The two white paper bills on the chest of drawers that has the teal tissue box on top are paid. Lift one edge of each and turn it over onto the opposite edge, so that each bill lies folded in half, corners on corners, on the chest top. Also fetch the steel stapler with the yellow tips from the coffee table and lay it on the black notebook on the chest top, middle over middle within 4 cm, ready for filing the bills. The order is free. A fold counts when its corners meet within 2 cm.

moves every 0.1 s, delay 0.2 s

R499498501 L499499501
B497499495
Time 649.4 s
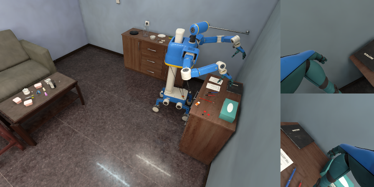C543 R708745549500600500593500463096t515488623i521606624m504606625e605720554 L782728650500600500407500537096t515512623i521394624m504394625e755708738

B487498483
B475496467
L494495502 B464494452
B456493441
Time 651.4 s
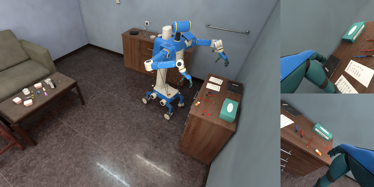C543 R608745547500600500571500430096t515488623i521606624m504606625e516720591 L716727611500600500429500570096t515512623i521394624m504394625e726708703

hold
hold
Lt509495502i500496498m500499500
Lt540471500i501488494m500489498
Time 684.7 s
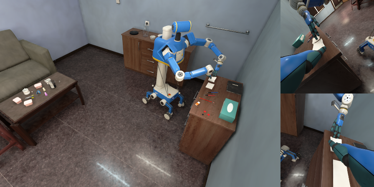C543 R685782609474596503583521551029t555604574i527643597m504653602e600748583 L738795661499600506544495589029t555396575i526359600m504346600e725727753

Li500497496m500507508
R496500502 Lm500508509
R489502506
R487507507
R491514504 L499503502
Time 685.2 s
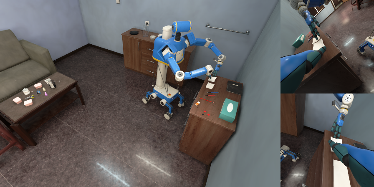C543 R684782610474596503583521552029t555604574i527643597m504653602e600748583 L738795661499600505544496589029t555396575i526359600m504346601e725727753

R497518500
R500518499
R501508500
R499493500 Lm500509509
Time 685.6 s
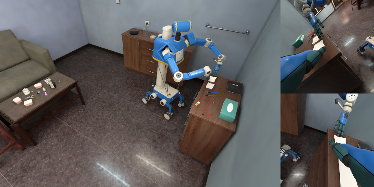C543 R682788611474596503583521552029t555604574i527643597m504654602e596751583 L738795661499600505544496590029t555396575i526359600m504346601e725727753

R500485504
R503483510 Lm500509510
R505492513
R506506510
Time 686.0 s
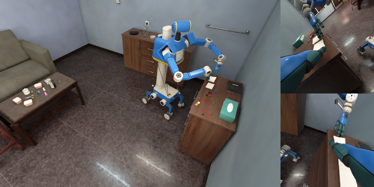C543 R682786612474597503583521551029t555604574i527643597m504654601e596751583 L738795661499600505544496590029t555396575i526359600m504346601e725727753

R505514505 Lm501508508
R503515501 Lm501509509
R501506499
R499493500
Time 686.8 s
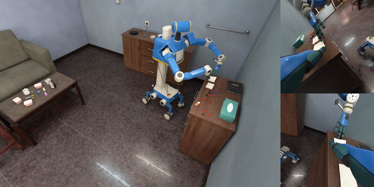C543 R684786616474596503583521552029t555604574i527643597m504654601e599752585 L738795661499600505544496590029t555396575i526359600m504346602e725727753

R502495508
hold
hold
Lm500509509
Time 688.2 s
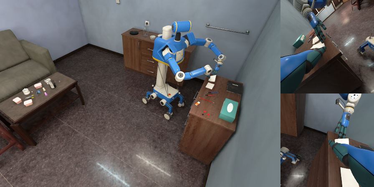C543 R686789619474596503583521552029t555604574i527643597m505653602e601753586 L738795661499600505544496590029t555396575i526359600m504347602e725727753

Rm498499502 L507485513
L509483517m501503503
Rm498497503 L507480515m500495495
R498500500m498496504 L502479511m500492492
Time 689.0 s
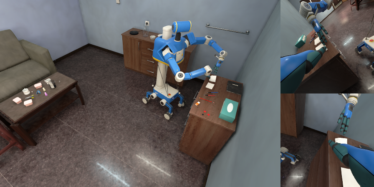C543 R687789619475597504583520552029t555604574i527643597m504654601e601753586 L742784669500600507544493589028t555396575i526359600m505348603e724720759

R486478492m501502498
R484484492m501502498
R486490493
R490492494
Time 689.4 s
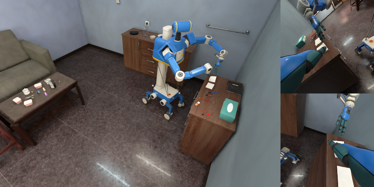C543 R683781616474597503583521551029t555604574i527643597m504652603e599749583 L742783669499600508544493589028t555396575i526359600m505347603e723719759

R494495497
R497497499
hold
hold
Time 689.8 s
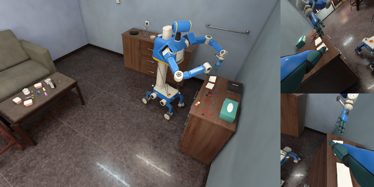C543 R680778614474597503583521551029t555604574i527643597m504654602e596748581 L742783669499600508544493589028t555396575i526359600m505347603e723719759

L494500498498496497500
L488502496495492494500
L483504495493489492500
L480505494492487490500
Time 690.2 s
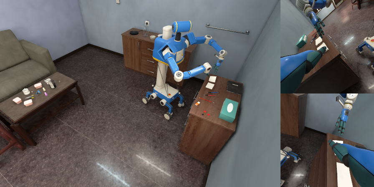C543 R680778614474596503583521552029t555604574i527643597m504654602e596748581 L741783668502600506541494591028t555396575i526359600m505347603e723719760

L478506492492485489500
L478507491492486489500
L479510491492487491500
L482514492493489492500e499510502
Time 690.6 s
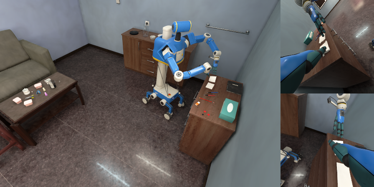C543 R679778614474596503583521552029t555604574i527643597m504654602e596748581 L734786665515599498523499597028t555396575i526359600m505347603e720715767

L489521495495494495500
L495525498
L499523500
L500516500
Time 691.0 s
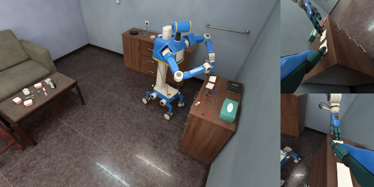C543 R679778614474596503583521552029t555604574i527643597m504654602e596748581 L729793662525597492511505599028t555396575i526359600m505347602e720718768

L499501500
L500488501i502499499
L501477501502499500500i503498497
L503471500
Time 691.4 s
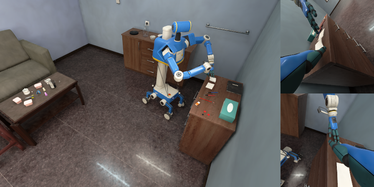C543 R679778614474596503583521552029t555604574i527643597m504654602e596748581 L728797662525596491512507599030t555396575i525357598m504347602e719723768

L509473501i500498497
L517478500
L522485500i500498497
L521489500
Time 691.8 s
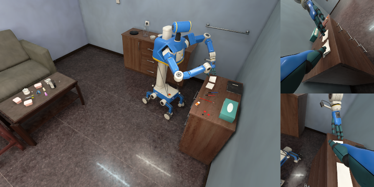C543 R679778614474596503583521552029t555604574i527643597m504654602e596748581 L731787663525597492511505599029t555396575i527357598m504347602e719716768

L517492501i500498497
L511494501i500498498
L505496500
L502497500i500498497
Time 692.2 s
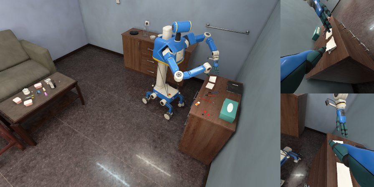C543 R680778614474596503583521552029t555604574i527643597m504654602e596748581 L739784663524597492511505599029t555396575i527357598m504347602e720713768

hold
Li500501500
L498498500i500501501
L494500500
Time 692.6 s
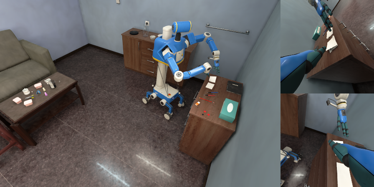C543 R679778614474596503583521552029t555604574i527643597m504654602e596748581 L741783663524597492511505599030t555396575i527355596m504347602e720713768

L487503501
L479506502
L472508503
L470511503
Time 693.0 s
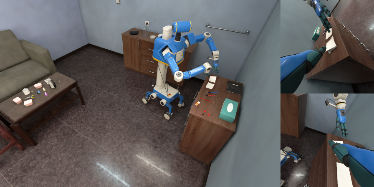C543 R679778614474596503583521552029t555604574i527643597m504654602e596748581 L738785663525597492511505599030t555396575i527356597m504347602e719713768

L471515502
L478520501
L487523500
L495522500
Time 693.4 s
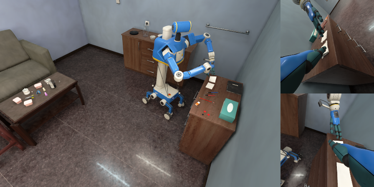C543 R679778614474596503583521552029t555604574i527643597m504654602e596748581 L727790664525597492511505599030t555396575i527356597m504347602e719716769

L498518500
L499506500
L499491501
L498483497i501502502
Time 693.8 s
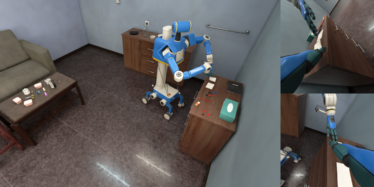C543 R679778614474596503583521551029t555604574i527643597m504654602e596748581 L725798664524597491511506599031t555396575i526355595m504346601e719723769

L495480489
L492490486
L493506488i500499500
L496516493
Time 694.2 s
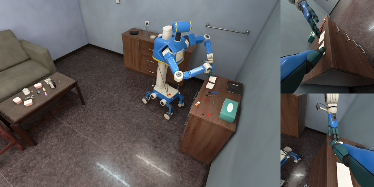C543 R679778614474596503583521552029t555604574i527643597m504654602e596748581 L724793661525597492511505599029t555396575i527357597m504347602e719721768

L497517497
L498506499
L499491501
L502478501
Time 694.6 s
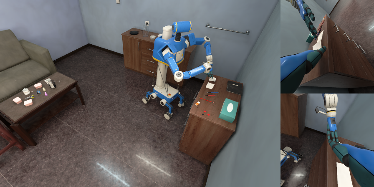C543 R679778614474596503583521552029t555604574i527643597m504654602e596748581 L723798658524597491511506599031t555396575i526355595m504346601e720727765

L507469502
L515470504
L525478506e500475503
L531486506
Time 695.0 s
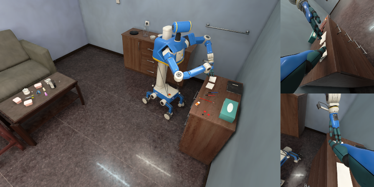C543 R679778614474596503583521552029t555604574i527643597m504654602e596748581 L725790659525597492511505599030t555396575i527356597m504347602e720722766

L530490506
L523492505
L517493504
L510495503
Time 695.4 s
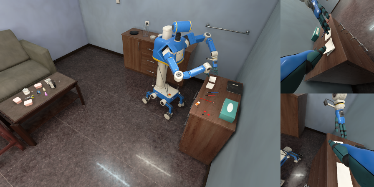C543 R680778614474596503583521551029t555604574i527643597m504654602e596748581 L736785662524597492511505599030t555396575i527356597m504347602e720714767

hold
hold
hold
hold
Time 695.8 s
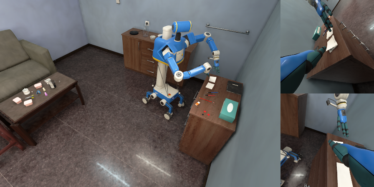C543 R679778614474596503583521552029t555604574i527643597m504654602e596748581 L740783663524597492511505599030t555396575i527356597m504347602e720712768

hold
L498499500
hold
L498499500
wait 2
R504501506
R510503513
R516505521
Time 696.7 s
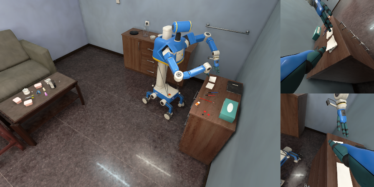C543 R680778614474596503583521551029t555604574i527643597m504654602e596748581 L740784662525597492511505599030t555396575i527356597m504347602e720712768

R520507525
R521508526
R520510525
R513515518
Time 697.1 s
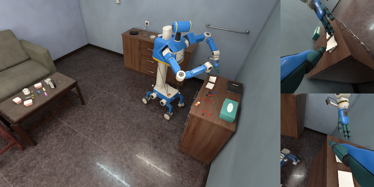C543 R687781623473596503583521552029t555604574i527643597m504654602e602749585 L740784663525597492511505599030t555396575i527356597m504347602e720712768

R507520510
R502520504
R500514501
R499500499
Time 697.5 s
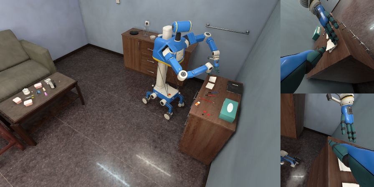C543 R692788629473596503583521552029t555604574i527643597m504654602e608751589 L740784663525597492511505599030t555396575i527356597m504347602e720712767

R497489499m500499500
R496484495m500498502
R495486491
R495498491
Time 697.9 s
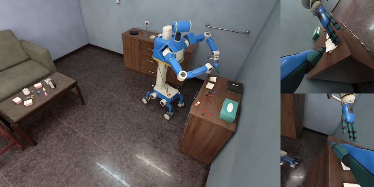C543 R692788629474597504583520552029t555604574i527643597m505653602e608753590 L740784662525597492511505599030t555396575i527356597m504347602e720712767

R496510494
R497515497
R499511499
R499498500
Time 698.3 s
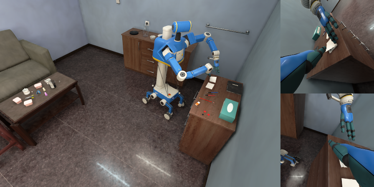C543 R690788626474596504583521552029t555604574i527643597m505653602e607752588 L740783662525597492511505599030t555396575i527356597m504347602e720712767

R498487500
R498479497m499499502
R497478495m499500500
R495484492
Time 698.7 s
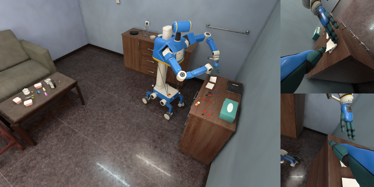C543 R690787626474597504583520552029t555604574i527643597m505653602e606752588 L740784662525597492511505599030t555396575i527356597m504347602e720712767

R495491491
R496496494
hold
hold
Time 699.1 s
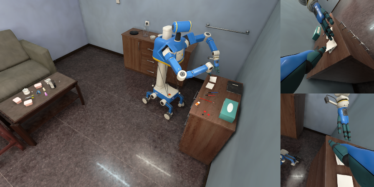C543 R689782622474596503583521551029t555604574i527643597m504653602e606749587 L740784663525597492511505599030t555396575i527356597m504347602e720712767

R499499500
hold
R499499498 L499499500501502500500
R500501496 L500500501502507502500
R501503493 L502501502504511504500
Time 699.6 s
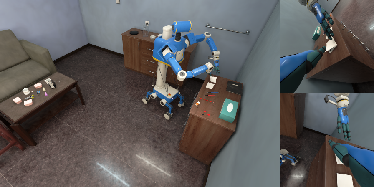C543 R689782622474596503583521552029t555604574i527643597m504653602e606749586 L740784663525597492511505599030t555396575i527356597m504347602e720712768

R501506491 L503501501505514506500
R501508492 L503502500506517506500
R500510495 L503502500506518507500
R500511498 L502502499505517506500
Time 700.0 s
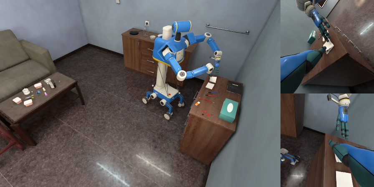C543 R690784619474596503583521552029t555604574i527643597m504653602e605749586 L741785663518598494526501596030t555396575i527356597m504347602e721714765

R499510499 L502502498505516506500
R499507500 L501502498505513505500
R499505500 L500501498504510504500
R499504500 L500501498502506502500
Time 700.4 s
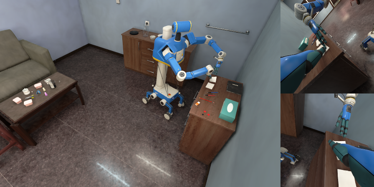C543 R690789618474596503583521552029t555604574i527643597m504653602e605751587 L742786663508600499548498588030t555396575i527356597m504347602e724719759

Rm501499501 L500499499
hold
hold
Rm500498503
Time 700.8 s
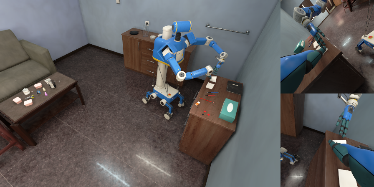C543 R690790618475597504583520552030t555604574i527643597m504655600e604752587 L742787662505600501555497584030t555396575i527356597m504347602e725722754

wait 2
Rm500497503 L499505500
L500512500
L499516498
Rm499497504 L497513495
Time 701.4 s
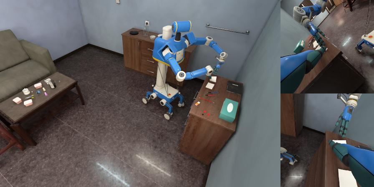C543 R691790618475597504583520552030t555604574i527643597m505654601e604752587 L742788662505600501554497584030t555396575i527356597m504347602e725722754

L492508492
L488502491e502500493
L484499495
Rm499497503 L483499501
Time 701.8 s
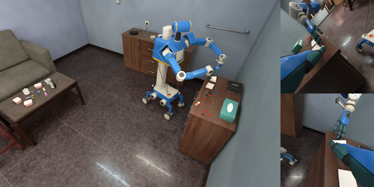C543 R691790618475597504583519552029t555604574i527643597m505654601e604752587 L741794660505600501554497584030t555396575i527356597m504347602e725726753

Rm499496503 L486504505
R498499500 L492507504
R498490500 L496506502
R499479499m500497504
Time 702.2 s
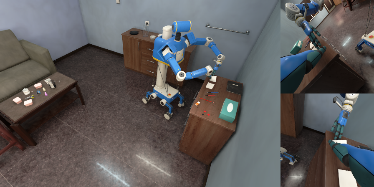C543 R691790619475597504583519552029t555604574i527643597m504653602e604752587 L735795660505600501554497584030t555396575i527356597m504347602e725724754

R503474499498501498500m500499502
R509477500495500495500m501502498
R516487500492500491500m500503497 Lm501503503
R522496500489500487500
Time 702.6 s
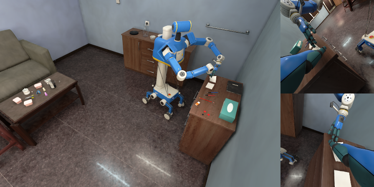C543 R691783618476597502584519551028t555604574i527643597m504651605e605749586 L735796661505600500554498584031t555396575i527356597m504345600e725725754

R525503500487500484500m500501499 Lm501503504
R526505500487500484500
R524509500488500486500 Lm501504505
R520513499490500488500
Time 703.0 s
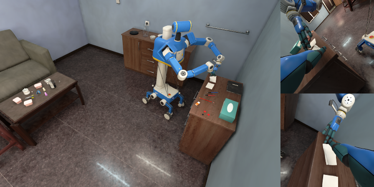C543 R701782618494599487587512548029t555604574i527643597m504653602e607748587 L735796661505600500554498584031t555396575i527356597m504345600e725725754

R512521499493500492500 Lm501503504
R505525499 Lm501504504
R500524500 Lm501505505
R499517499
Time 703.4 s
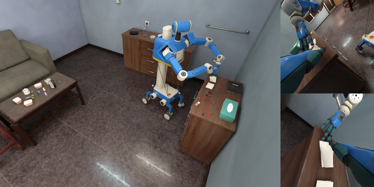C543 R709789617507597475588505547029t555604574i527643597m504653602e608751589 L735796661505600500554498584031t555396575i527356597m504345601e725725754

R499509500 L499500501
hold
hold
hold
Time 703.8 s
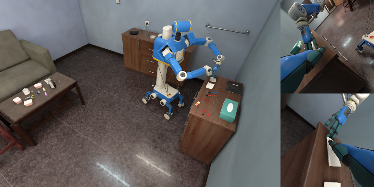C543 R709795617508597475588505547029t555604574i527644596m504653602e607755591 L735796660505600499554498584030t555396575i527356597m504346601e725725754

L503495507m502505505
Ri500499501 L506489513
L508486516500497498500m501504505
R499498500i500498502 L508486514498492496500m500499500
R499491499 L505487509496487495500m499497497
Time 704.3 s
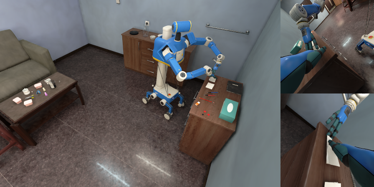C543 R709795617508597476588504547030t555604574i527644596m504653602e607755591 L736794663505600500554497584028t555396575i527356597m505350605e724724756

R498483499m501500500 L503487502495484494500
R495475498501500501500 L501487498494483493500m499498497
R490473498502500502500 L500488497494483493500
R483478494503500503500i500501499 L499489497494484494500
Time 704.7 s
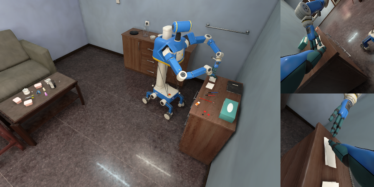C543 R709792617508597475588505547029t555604574i527643597m504653602e608754590 L739789667511599497540498592029t555396575i527356597m505348603e722717764

R476486492504500505500m499500500 L499489496495485494500
R471492489505500506500 L500491496496488495500
R471494489505500507500 L499493497497492497500
R473494490505500506500 L499497499498496499500
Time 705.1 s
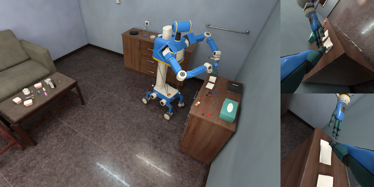C543 R703784615504598479588507547029t555604574i527643597m505653602e605750587 L740785665521597493519503598030t555396575i527356597m504347602e720712768

R477495492505500505500 L499498500
R482496494504500504500
R487496496502500503500
R492497498501500502500
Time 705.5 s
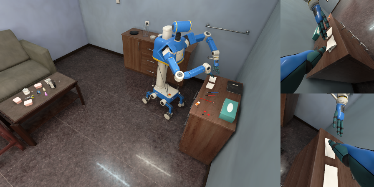C543 R693782611496599486587511548029t555604574i527644597m504653602e598749583 L740784664524597492511506599030t555396575i527356597m504347602e719711769

hold
hold
hold
R501499508502500502500
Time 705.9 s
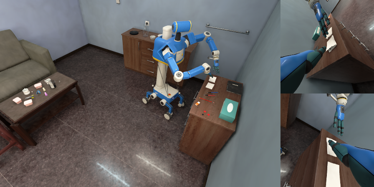C543 R689782610493599488587512548029t555604574i527644597m504653602e596749582 L740784664524597492511506599030t555396575i527356597m504347602e719711769

R503499516504500505500
R505500526507500508500
R506501530508500510500
R506504532509500510500
R506507529508500509500
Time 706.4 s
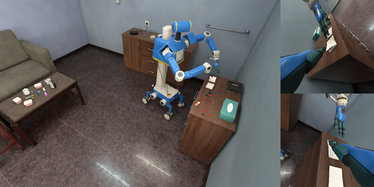C543 R690782616487599493586515549029t555604574i527644597m504653602e600749584 L740784664524597492511506599030t555396575i527356597m504347602e719711769

R503515519506500506500e513504509
R500520509
R498518501
R498513500
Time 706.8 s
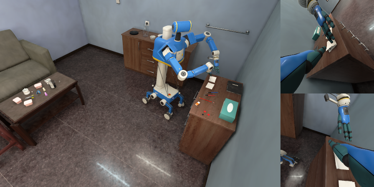C543 R692785627474596503583521551029t555604574i527644597m504653602e609750589 L740784664524597492511506599030t555396575i527356597m504347602e719711769

Rm500499501
R499505500
Rm500496505
R499501500m499496506
